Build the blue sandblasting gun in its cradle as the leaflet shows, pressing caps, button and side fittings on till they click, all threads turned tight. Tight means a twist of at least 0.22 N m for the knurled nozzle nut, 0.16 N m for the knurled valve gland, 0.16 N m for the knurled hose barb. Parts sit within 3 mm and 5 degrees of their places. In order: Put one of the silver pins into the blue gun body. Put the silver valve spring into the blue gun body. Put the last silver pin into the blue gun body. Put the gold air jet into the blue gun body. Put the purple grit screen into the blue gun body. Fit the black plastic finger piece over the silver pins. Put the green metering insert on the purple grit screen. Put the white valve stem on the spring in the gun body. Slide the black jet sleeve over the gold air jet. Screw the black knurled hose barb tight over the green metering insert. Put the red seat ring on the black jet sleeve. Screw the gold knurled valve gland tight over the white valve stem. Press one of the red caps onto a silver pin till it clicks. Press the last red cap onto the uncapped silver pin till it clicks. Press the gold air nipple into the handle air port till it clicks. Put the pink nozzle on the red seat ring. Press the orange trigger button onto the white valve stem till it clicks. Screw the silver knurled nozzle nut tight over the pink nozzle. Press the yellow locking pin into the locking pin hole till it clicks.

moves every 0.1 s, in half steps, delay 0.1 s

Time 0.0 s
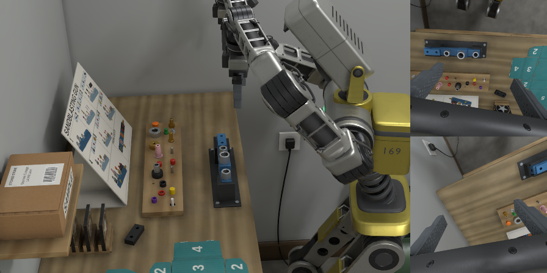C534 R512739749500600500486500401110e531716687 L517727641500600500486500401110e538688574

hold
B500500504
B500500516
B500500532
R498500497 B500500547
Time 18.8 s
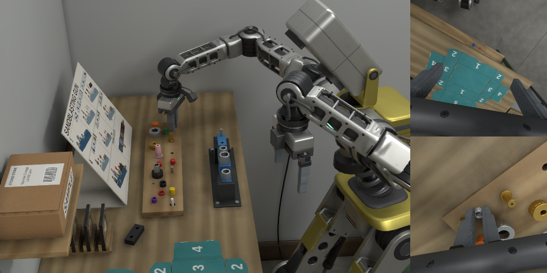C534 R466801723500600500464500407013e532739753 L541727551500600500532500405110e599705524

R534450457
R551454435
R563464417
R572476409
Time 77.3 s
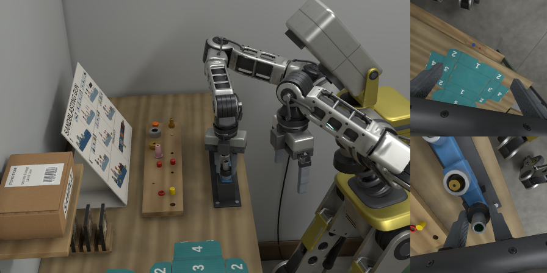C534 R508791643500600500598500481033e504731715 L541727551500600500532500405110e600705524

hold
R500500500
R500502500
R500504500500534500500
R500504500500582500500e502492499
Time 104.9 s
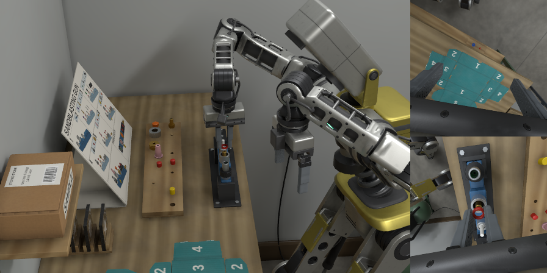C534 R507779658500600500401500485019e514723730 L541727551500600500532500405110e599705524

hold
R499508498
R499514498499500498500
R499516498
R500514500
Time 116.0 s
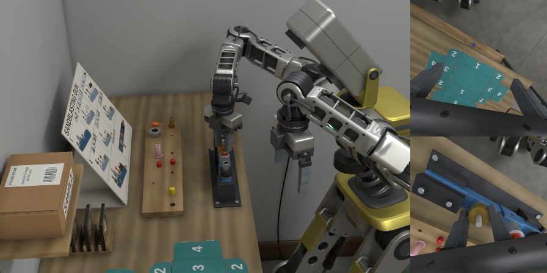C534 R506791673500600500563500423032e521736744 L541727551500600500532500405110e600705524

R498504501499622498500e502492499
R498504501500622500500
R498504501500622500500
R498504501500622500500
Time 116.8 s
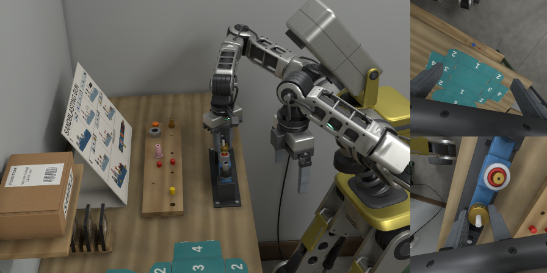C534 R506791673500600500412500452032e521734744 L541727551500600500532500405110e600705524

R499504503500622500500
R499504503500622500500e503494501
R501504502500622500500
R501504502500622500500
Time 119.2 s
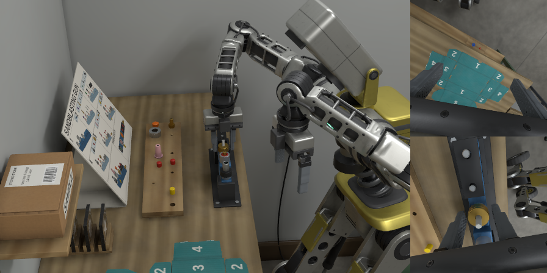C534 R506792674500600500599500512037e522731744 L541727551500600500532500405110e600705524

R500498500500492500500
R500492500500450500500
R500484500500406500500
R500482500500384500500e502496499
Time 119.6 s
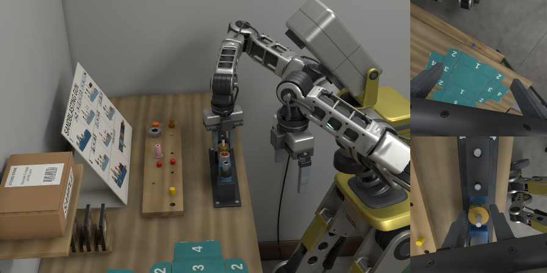C534 R506790673500600500589500545037e522732744 L541727551500600500532500405110e600705524

R500486500500380500500e502496499
R500494500500378500500
R500498500500378500500
R500500500500378500500
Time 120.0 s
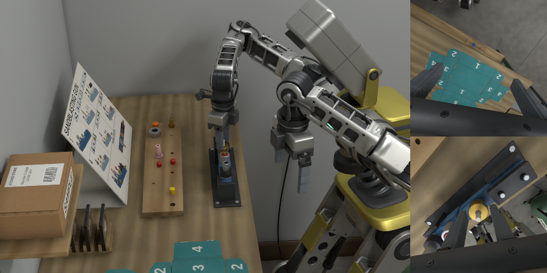C534 R506788673500600500522500598037e522732744 L541727551500600500532500405110e599705524

R500500500500380500500e499500498
R500500500500380500500
R500500500500378500500
R500500500500378500500
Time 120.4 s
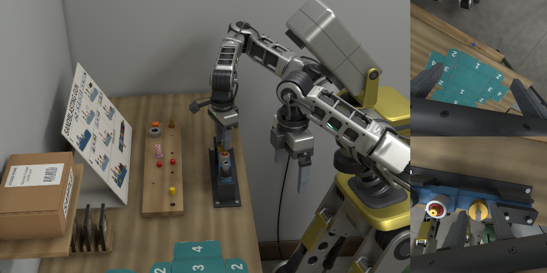C534 R506788673500600500439500579037e522733744 L541727551500600500532500405110e600705524

R500500500500378500500e500500500
R500500500500380500500
R500500500500380500500
R500500500500378500500
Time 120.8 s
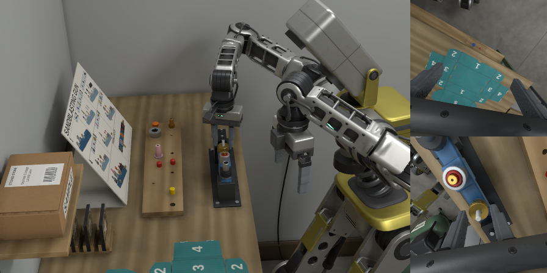C534 R506788673500600500400500503037e522734744 L541727551500600500532500405110e599705524

R500500500500378500500e499500498
R500500500500378500500
R500500500500378500500
R500500500500380500500
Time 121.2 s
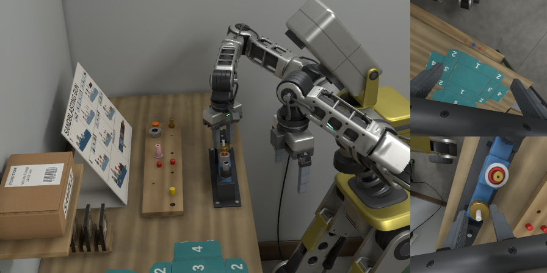C534 R506788673500600500435500424037e522734744 L541727551500600500532500405110e599705524

R500500500500380500500e500500500
R500500500500378500500
R500500500500378500500
R500506500500380500500
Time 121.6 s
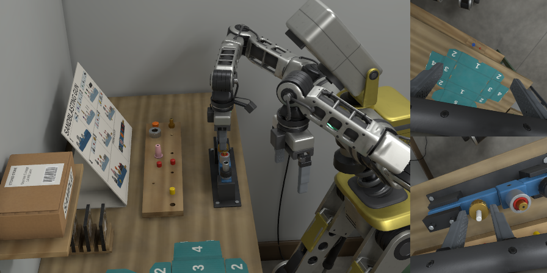C534 R506788673500600500506500400037e522735744 L541727551500600500532500405110e600705524

R500512500500380500500e500504500
R500516500500378500500e500504500
R500516500500386500500e499504498
R500510500500428500500
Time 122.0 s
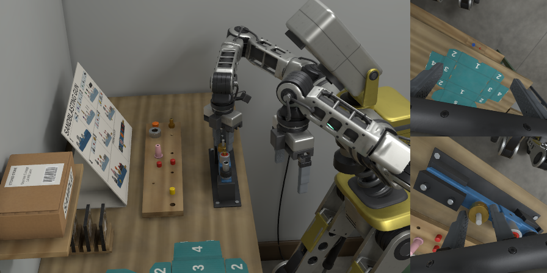C534 R506791673500600500586500449037e521737744 L541727551500600500532500405110e599705524

R500504500500472500500
hold
hold
R500500500500502500483
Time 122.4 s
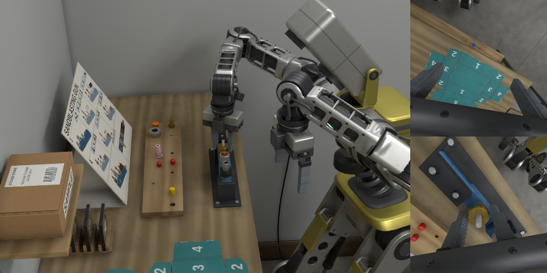C534 R506791673500600500592500460037e521737744 L541727551500600500532500405110e599705524

hold
hold
hold
R500500500500508500500
R500500500500548500500
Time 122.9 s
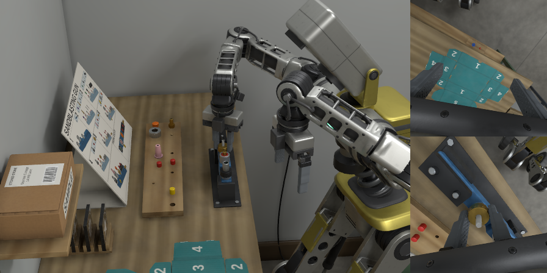C534 R506791673500600500591500460032e521737744 L541727551500600500532500405110e599705524

R500500500500594500500
R500500500500616500500
R500500500500620500500e501496502
R500500500500622500500
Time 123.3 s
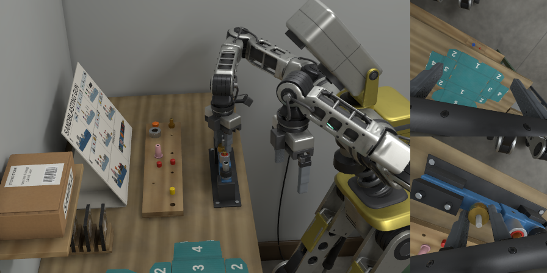C534 R506791673500600500547500412032e521737744 L541727551500600500532500405110e600705524

R500500500500622500500
R500500500500622500500e501496502
R500500500500622500500
R500500500500622500500
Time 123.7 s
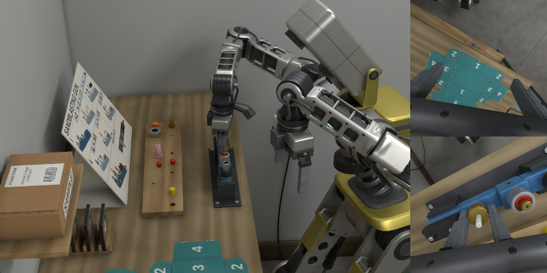C534 R506791673500600500471500404032e521736744 L541727551500600500532500405110e600705524

R500500500500622500500e501494502
R501500502500622500500
R501500502500622500500
R501500502500622500500e502496503
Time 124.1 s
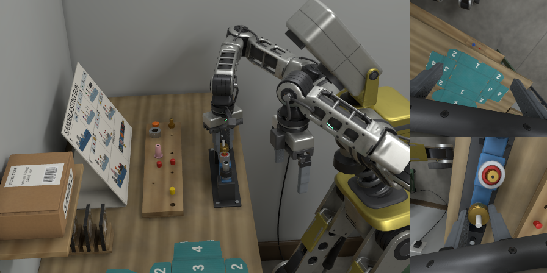C534 R506791673500600500404500472032e521735744 L541727551500600500532500405110e599705524

R501500502500622500500
R500500500500620500500
R500500500500620500500e502494503
R500500500500622500500
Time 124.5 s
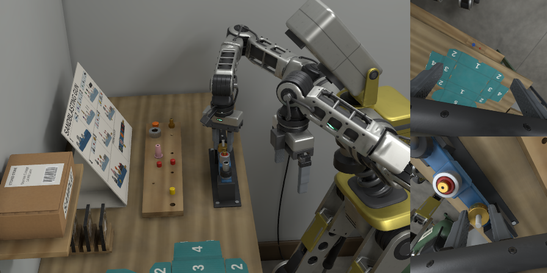C534 R506792673500600500417500556032e521734744 L541727551500600500532500405110e600705524

R500500500500622500500
R500500500500622500500
R500500500500622500500e502492499
R500500500500622500500
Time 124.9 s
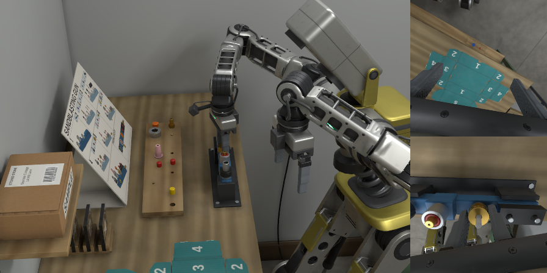C534 R506792673500600500492500600032e522734744 L541727551500600500532500405110e599705524

R500500500500622500500
R500500500500622500500
R500500500500622500500e501492497
R500500500500622500500
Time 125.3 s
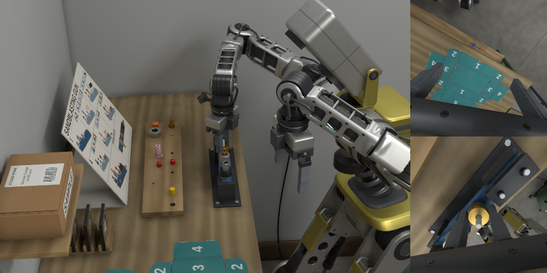C534 R506792673500600500572500569032e522733744 L541727551500600500532500405110e599705524

R500500500500614500500
R500500500500572500500
hold
R500500500500504500500
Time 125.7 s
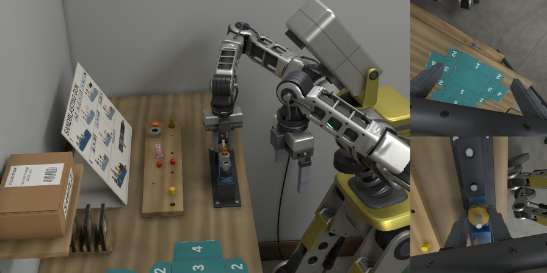C534 R506792673500600500599500512032e522733744 L541727551500600500532500405110e599705524

hold
R500500500500500500510
R500500500500500500505
hold
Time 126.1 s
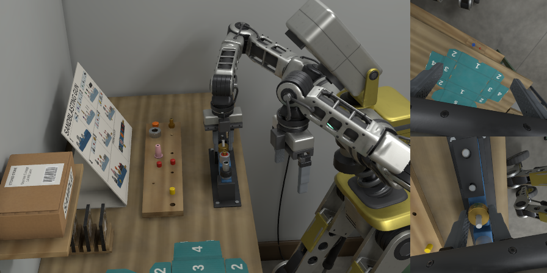C534 R506792673500600500599500511037e522733744 L541727551500600500532500405110e599705524

hold
R500498500500492500500
R500490500500452500500
R500484500500406500500
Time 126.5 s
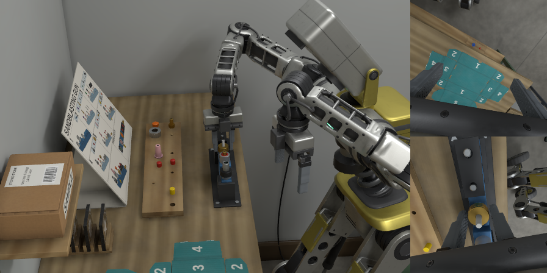C534 R506791673500600500597500525037e522733744 L541727551500600500532500405110e599705524

R500484500500384500500e502492499
R500488500500380500500
R500492500500378500500
R500498500500378500500
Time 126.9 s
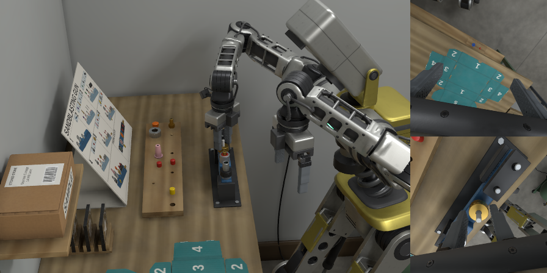C534 R506788673500600500544500590037e522732744 L541727551500600500532500405110e599705524

R500500500500378500500
R500500500500378500500e500498500
R500500500500378500500
R500500500498380501500
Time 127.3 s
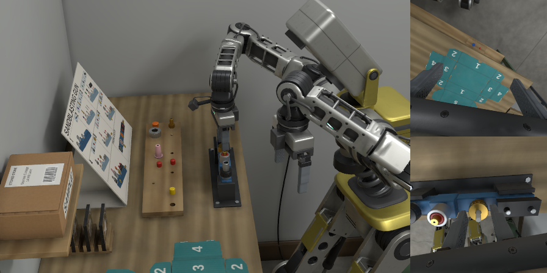C534 R506788673500600500458500591037e522733744 L541727551500600500532500405110e599705524

R500500500500380500500
R500500500500378500500
R500500500500378500500e500500500
R500500500500378500500
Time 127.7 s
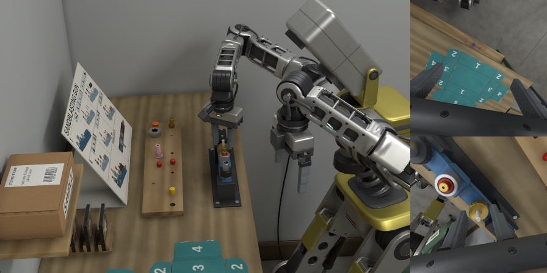C534 R506788674500600500403500525037e522734744 L541727551500600500532500405110e600705524

R500500500500378500500
R500500500500380500500
R500500500500380500500e501500502
R500500500500378500500
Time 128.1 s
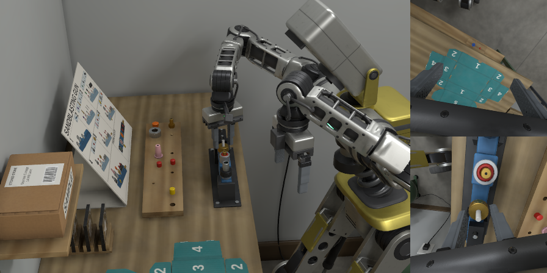C534 R506788674500600500419500441037e522735744 L541727551500600500532500405110e600705524

R500500500500378500500
R500500500500380500500
R500500500500380500500e500500500
R500502500500378500500
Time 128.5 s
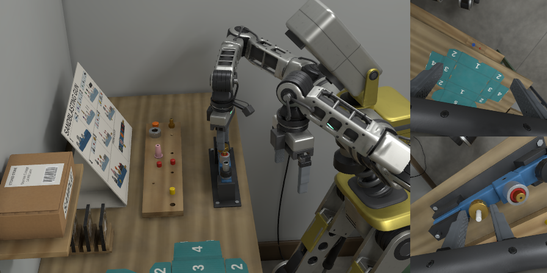C534 R506788673500600500483500401037e521736744 L541727551500600500532500405110e599705524

R500506500500378500500
R500514500502378499500
R500516500500378500500e499504498
R500516500500388500500
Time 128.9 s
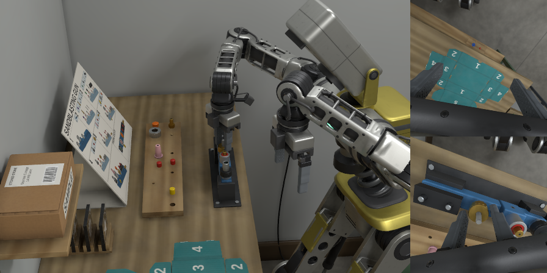C534 R506791673500600500574500433037e521737744 L541727551500600500532500405110e600705524

R500508500500428500500
R500504500500472500500
hold
R500500500
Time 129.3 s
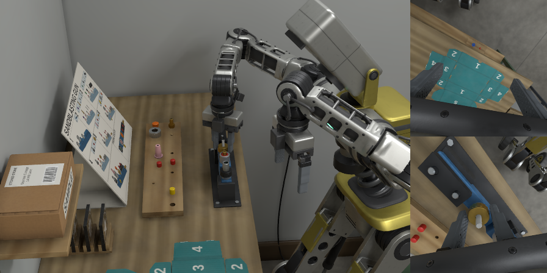C534 R506792673500600500591500460037e521738744 L541727551500600500532500405110e599705524

R500500500500500500483
hold
hold
hold
R500500500500510500500
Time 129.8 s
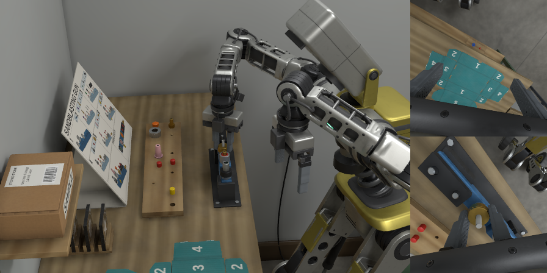C534 R506792673500600500591500460032e521738744 L541727551500600500532500405110e599705524

R500500500500550500500
R500500500500594500500
R500500500500616500500e501496502
R500500500500620500500
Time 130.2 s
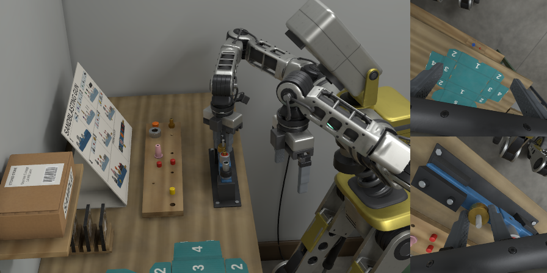C534 R506792673500600500572500431032e521738744 L541727551500600500532500405110e599705524

R500500500500622500500
R500500500500622500500e501494497
R500500500500622500500
R500500500500620500500
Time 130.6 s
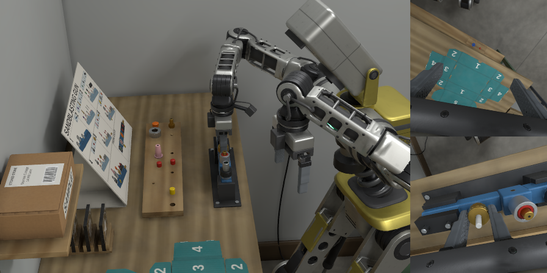C534 R506792673500600500482500402032e521737744 L541727551500600500532500405110e599705524

R500500500500620500500
R500500500500622500500e501494502
R500500500500622500500
R500500500500622500500
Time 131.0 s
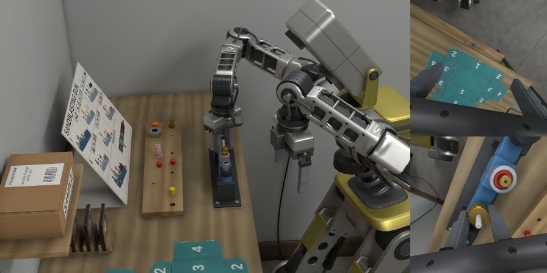C534 R506792673500600500412500452032e521736744 L541727551500600500532500405110e600705524

R500500500500622500500
R500500500500622500500e501492497
R500500500500620500500
R500500500500620500500
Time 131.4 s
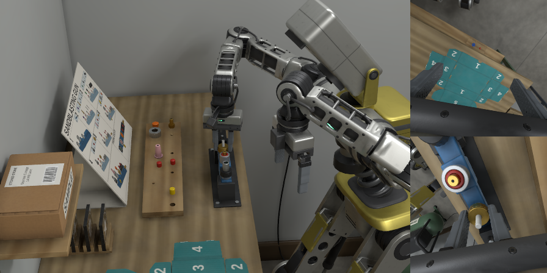C534 R506792673500600500407500537032e521736744 L541727551500600500532500405110e599705524

R500500500500622500500
R500500500500622500500e501494502
R500500500500622500500
R500500500500622500500
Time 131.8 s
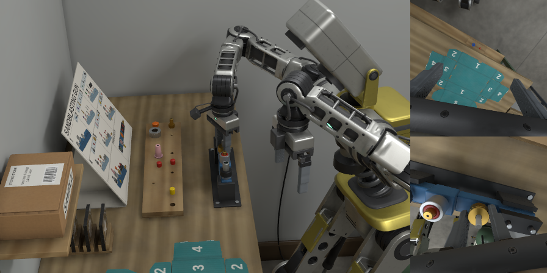C534 R506792673500600500470500595032e521735744 L541727551500600500532500405110e599705524

R500500500500622500500
R500500500500622500500e502494503
R500500500500622500500
R500500500500620500500
